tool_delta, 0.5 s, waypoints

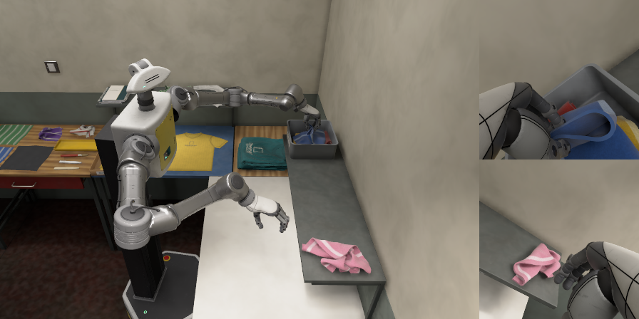R 116 989 913, 17 98 -3, 97 -18 -15, 59, tips 12 13 134, 25 88 136, 6 89 135, -11 89 131. L 378 1053 1649, 0 100 0, -100 0 1, 2, tips 18 -44 132, 26 -62 135, 6 -62 135, -11 -57 132. Base. Camera 1485, 0 61 80, 100 0 0

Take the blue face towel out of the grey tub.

R500500500500500500501t499500500i500500500m500500500r500500500 L500487464501500500498t503474488i496517493m500510495r500501499 B500500500
